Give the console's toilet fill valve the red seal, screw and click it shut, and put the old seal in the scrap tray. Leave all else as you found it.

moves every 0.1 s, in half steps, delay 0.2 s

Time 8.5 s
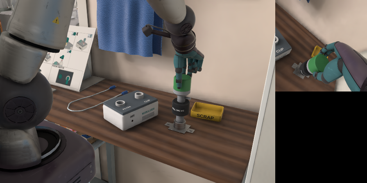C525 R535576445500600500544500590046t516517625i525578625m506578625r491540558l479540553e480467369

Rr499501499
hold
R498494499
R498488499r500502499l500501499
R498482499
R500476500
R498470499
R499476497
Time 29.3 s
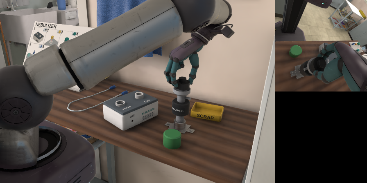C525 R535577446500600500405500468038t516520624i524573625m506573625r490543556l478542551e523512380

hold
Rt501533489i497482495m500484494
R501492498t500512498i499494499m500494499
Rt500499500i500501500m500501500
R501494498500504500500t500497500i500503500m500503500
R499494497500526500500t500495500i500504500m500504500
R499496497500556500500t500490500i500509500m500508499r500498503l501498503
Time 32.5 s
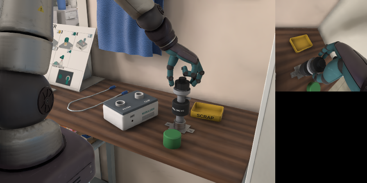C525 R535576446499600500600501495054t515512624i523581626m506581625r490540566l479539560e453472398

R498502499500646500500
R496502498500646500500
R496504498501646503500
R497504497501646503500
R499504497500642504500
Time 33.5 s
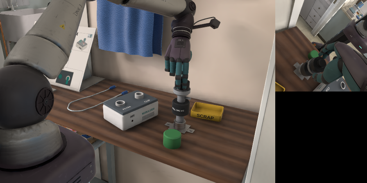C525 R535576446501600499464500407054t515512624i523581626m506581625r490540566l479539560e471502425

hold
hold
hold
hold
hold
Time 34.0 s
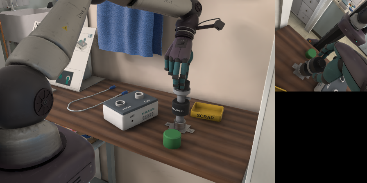C525 R535576446500600500462500408054t515512624i523581626m506581625r490540566l479539560e473502425

R502500496
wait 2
R499502497t500512500i500488500m500488500
R499502497
Rt500511500i500487500m500488500
R501502498500496500500t500507499i500496499m500497499
R501502498500474500500t502524494i499488497m500490496r500501498l500500498
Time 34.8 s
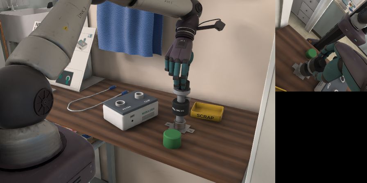C525 R535577446500600500462500408041t515517625i524573626m506574626r490540566l479539560e473502425

R500502500502444501500t503540486i498481494m500483492r500500497
R501500498502408501500t504543483i497478493m500480491r500500497l501500497
R499500497500380500500t504544482i497476492m499477491r500500497e422436474
R499500497500364500500r500500497l501500498
R499498497498356499500r500500497l500500498
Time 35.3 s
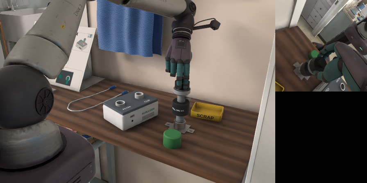C525 R535577446500600501503501400038t515520624i524572625m506573625r490540563l479540557e464497423

R499498497498354499500m500478492r500500497l500500498
R499500497498354499500
R499500497500354500500t505544482r500501497l500501498
R500498496500354500500
R500498496500358500500
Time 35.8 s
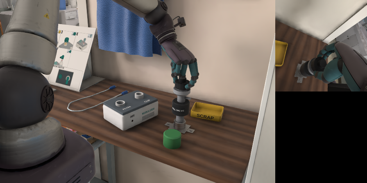C525 R535577446500600500581500442038t515519624i525571625m506572625r490540559l479540554e452479409

R498500495501364498500r499501499l500501498
R498498495501384498500
R500498496503406499500
R500498496503424499500i496477493r500501499
R500498496502434501500e573486428
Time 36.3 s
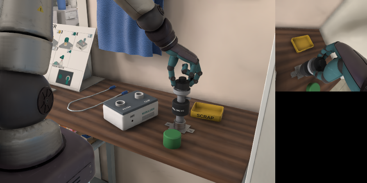C525 R535577446499600499595501532038t516519624i525572625m506573625r490542557l478541551e460468388

R500498496500438500500
R502498496500438500500
R502498494502440501500e588508417
R502498494502440501500
R502498496502440501500e584522422
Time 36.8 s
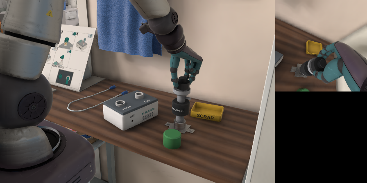C525 R535577446500600499567501575038t516520624i524572625m506573625r490542556l478541551e476466373

R502498496502432501500
R502498496502416501500e610552411
R502496496501400503500
R502494496501382503500e625590428
R502494496503368503500
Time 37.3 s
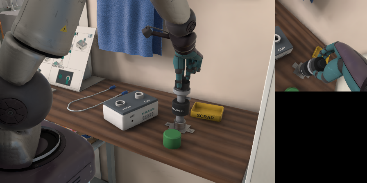C525 R535577446501600499527501596038t516520624i524572625m506573625r490542556l478541551e496474357

R502494496504360502500
R503492497504356502500
R503492497502354501500
R503494497499354502500
R502494496499354502500
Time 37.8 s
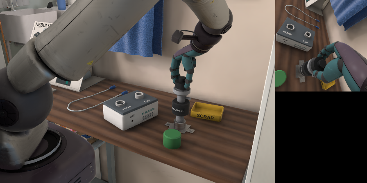C525 R535577446501600500438501578038t517519624i524572626m506572625r490542556l478541551e518496355

R501494498499356502500
R501494498499370502500
R501494498497390501500
R501496498497426501500
hold
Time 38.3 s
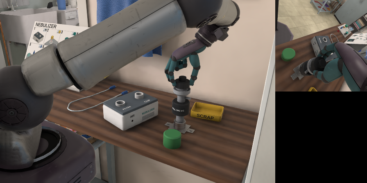C525 R535576446500600501400500491038t517520624i524572626m506573625r490542556l478541551e523510376

Rt502543483r500501500
Rt502542484m499479492
Rt501534489i498481495m500482494r500501499l500501500
Rt502531490i498482495m500484494
R498488499500504500500
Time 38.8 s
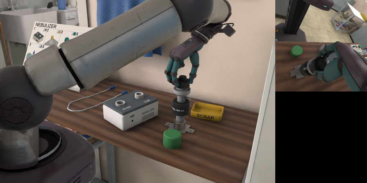C525 R535576446500600500406500467038t515520624i524572626m506573625r490543556l478541551e523511380

R499462497500518500500m499483494
R503432499500540500500
R508412501500570500500
R519414506500594500500
R539442511500606500500t504534489i497482495m500482494
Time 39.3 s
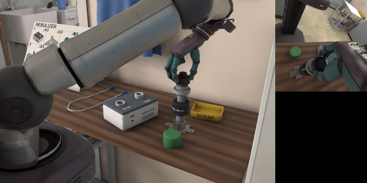C525 R535569446500600500402500480038t515519624i525572625m506573625r490543555l478542551e522507377

R554480511500610500500t504538487i497480494m500480493
R559518509500612500500t505542484i497477493m499478492
R558544502503612499500t505544483
R550560494503614499500m499478491e489468422
R543566490503614499500i496477493e480462427
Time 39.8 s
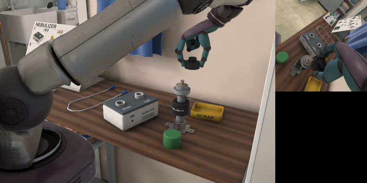C525 R544563448500600499415500552038t515519624i525572625m506573625r490543555l478542551e520500364

R538572485501614498500e472458441
R535576482501614498500e465452464
R536582476501614498500
R534590469501608498500
R533600462501594498500t506544483
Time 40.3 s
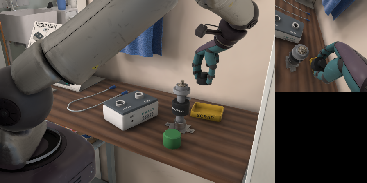C525 R553577446499600499479501598038t514519624i524572625m507573625r490543555l478542551e515491353

R532610455501572498500
R530616448501544498500
R525618445
R519610449t506543483m499479492
R510594461t505535488i497482495m499483494
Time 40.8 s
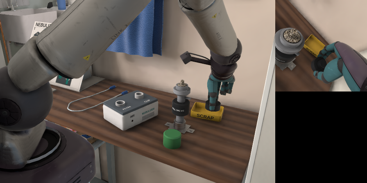C525 R561598438499600500534500594038t515519624i524572625m507573625r490543555l478542551e515492355

R503570477t505532490i498483496m499484495
R499548491
hold
R498510499
hold
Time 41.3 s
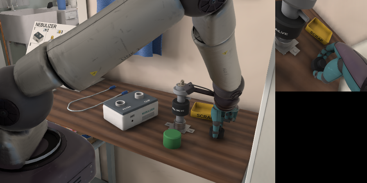C525 R563615432499600500535500594038t517519624i524572626m506573625r490543555l478542551e522501352

Rt502533490i497482495
Rt502536488i497480494m500482494
Rt502533490i498482495m500484495
Rt501514497i499492498m500493498
R498498499t500499500i500501500m500501500
R496496498t500497500i500503500m500503500
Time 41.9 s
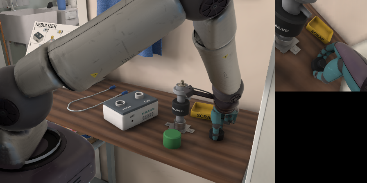C525 R563616432500600500535500594039t517519624i524572626m506573625r490543555l478542551e522502352

R498494499t501496500i500505500m500505500
R496476498t500493500i500509500m500509500r500498504l500498503
R498454499500498500500t499495500i500507500m500506500r500499503l500499503
R493424506500494500500t498498500i500503500m500503500r500498507l500499503
R487402516500490500500t499501500r500499504l501498504
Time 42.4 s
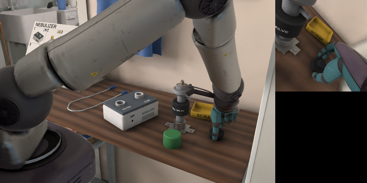C525 R563613432500600500535500594055t517511624i524581626m506581625r490542558l478541553e521500352

R473392528500486500500t499502500
R461388536500484500500r500500502l500500503
R451390540500482500500r500500502l500500502
R445392538500482500500r500500502
R439394533500482500500r500500502l501500501
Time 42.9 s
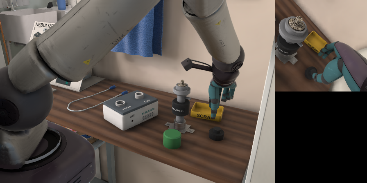C525 R558592437500600500526500597054t515513624i524581626m506581625r490541563l478540558e512488352

R432396528500482500500l501500501
R424404523500484500500
R420414517500486500500l500500501
R426440513500488500500
R435468510500490500500
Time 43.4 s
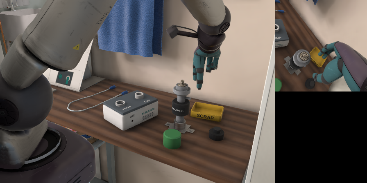C525 R544571444500600500514500599054t515513624i524581626m506581625r490541565l479539559e500477352

R456490506
hold
hold
R496498498
hold
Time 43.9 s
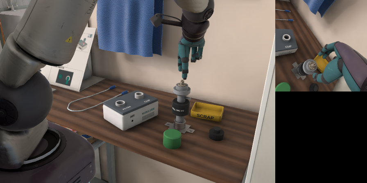C525 R535567445500600500510500600054t515513624i524581626m506581625r490541565l479539559e495473351

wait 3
R498498499
hold
hold
R498512499t500505500i499495500m500495500
R496526498
R496534498t500505500i500495500m500495500
R498534499t500504500i500495500m500495500
R499526497t500504500i500494500m500495500
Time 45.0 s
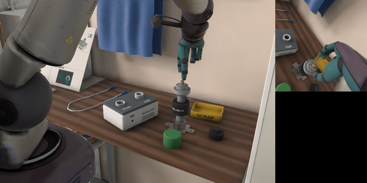C525 R535570445500600500510500600045t515517624i523577626m506577625r490541565l479539559e497474352

R499518497t500504500i500494500m500495500
Rt500504500i500494500m500495500
Rt500504500i500494500m500495500
R498500499t500504500i500494500m500495500
Rt500504500i500494500m500495500
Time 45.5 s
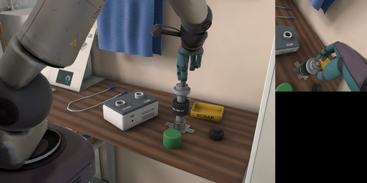C525 R535574445500600500510500600031t515522624i524568626m506569625r490541565l479539559e499476352

Rt500504500i500494500m500495500
Rt500505500i500494500m500495500
Rt500505500i500494500m500495500
Rt500505500i500494500m500495500
Rt499505500i500493500m500495500
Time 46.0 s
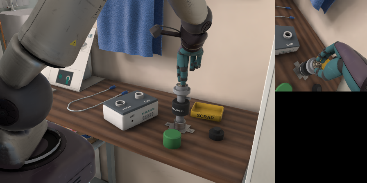C525 R535575445500600500510500600017t516529624i524559626m506562625r490541565l479539559e499476353

Rt499505500i500499499m500495500
Rt500505500m500495500
Rt500505500m500494500
Rt500505500m500499500
Rt500503499i499497499m500498498
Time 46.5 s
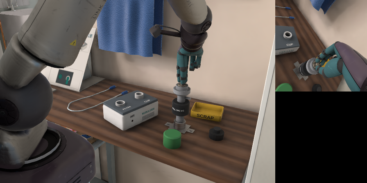C525 R535575445500600500510500600005t515536625i524556626m506555626r490541565l479539559e499476353

Rt501506497i499495498m500496497r500500499l500500499
Rt501510496i498493498m500493497r500500497l501500497
R498486499t501507498i499495499m500495498
R500466500500498500500r500500497l501501497
R517454511500494500500r500500497l500500498
R543454533500488500500l500500498
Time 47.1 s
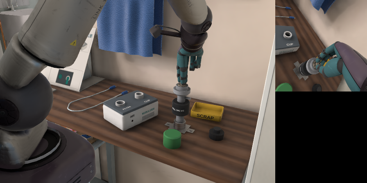C525 R535574445500600500510500600002t515537624i524556626m507554626r490541563l479539557e498475352

R571476553500482500500r500500497l500500498
R589504567500476500500
R592538570500472500500r500501497l500501498
R586566565500470500500t500509497i499495498l500501498
R574590556500468500500t500510497
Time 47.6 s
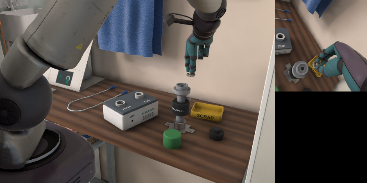C525 R547569454500600500499500600002t515537624i524555626m506553625r490541559l479540554e509485359

R561606547500468500500t501511496i498494498m499495497r499501499l500501499
R550616536501470498500r499501499l500501499
R538620529501474498500
R527610520501478498500r500501499
R516594513500482500500
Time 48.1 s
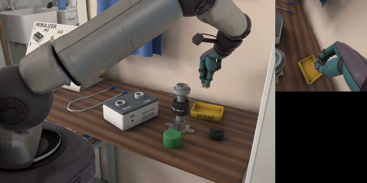C525 R562591465500600499475501597001t515538624i523556626m506553625r490542556l478542551e525510372

R510566506t500508498i499494498m500497499
R503536503t500506498i499495498
hold
hold
hold
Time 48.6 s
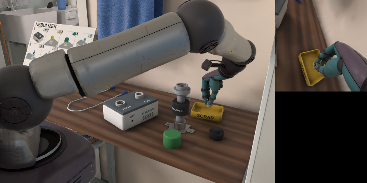C525 R564604467500600499467501594002t515537624i524555625m506553625r490543556l478542551e528521376

R498498499
R498500499
R498516499
R498532499
R498542499
R498540499
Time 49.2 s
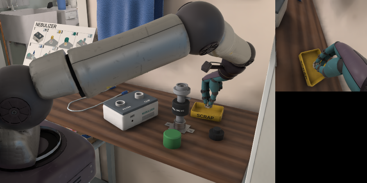C525 R564607467500600499467501594002t515537624i523555625m506553625r490543556l478542551e528523377

R498532499
R499522497
R499512497
hold
hold
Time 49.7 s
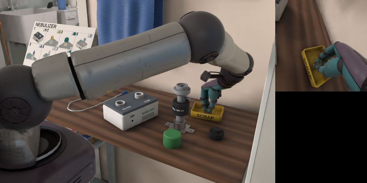C525 R564613467500600499467501594002t515537624i523555625m506553625r490543556l478542551e529526377

hold
R498502499t500504499i500498499m500499499
R498504499t500501500i500501500m500500501
Rt500498500i500502500m500502500
Rt500496500i500504500m500504500
Rt500489500i501511500m500514500r500499502l500499501
Rt500486500i501516500m500518500r500497503l500500503
Rt500491500i500516500m500517500r500498506l500499504
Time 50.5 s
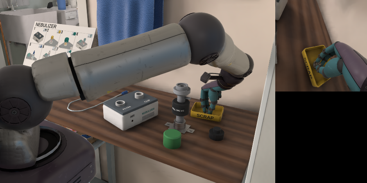C525 R564614467500600499467501594008t515534624i524558625m506556625r490543556l478542551e529527377

Ri499512499m501512499r500499504l501497504
Ri499501500r500500503l501498505
Ri500496500m501502500r500500502
Ri500495501m500496501r500500502
Rm500494501r500500502l500500502
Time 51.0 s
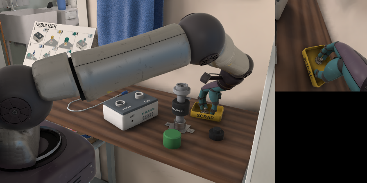C525 R564614467500600499467501594037t515523624i524574625m507576624r490540562l479539557e529527377

Rr500500502
Rr500500502
hold
hold
R498466499501502498500
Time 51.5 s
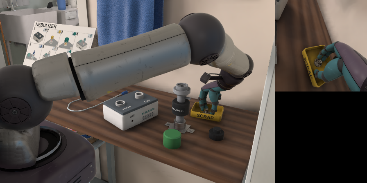C525 R564614467500600499467501594033t515523624i524571626m507571625r490540566l478539560e529527377

R493434501501506498500
R477400510503512499500
R455388520502516501500
R429392531500520500500
R409406538500522500500
R389424543500526500500
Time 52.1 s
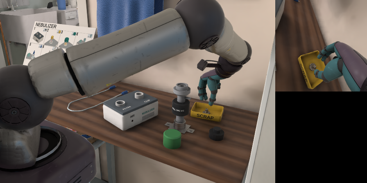C525 R559596470500600500475500597033t515523624i524571626m507571625r490540566l478539560e525512375

R378438545500528500500
R372450545500528500500
R366460542500528500500
R365468540500530500500
R364474537500530500500
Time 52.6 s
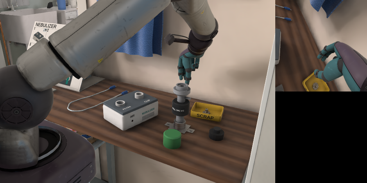C525 R537584479500600500492500600033t515523624i524571626m507571625r490540566l478539560e510492379

R362478536500532500500
R361484534500532500500
R360488531500534500500
R360490529500534500500
R359492527500534500500e346468549
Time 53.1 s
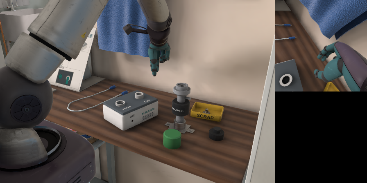C525 R506580487500600499517501599033t515523624i524571626m507571625r490540566l478539560e485477391

R358494526502534501500e351480541
R356498523502534501500e355490533
R357502522502534501500e349500531
R356506519500534500500e347510526
R357510517500532500500
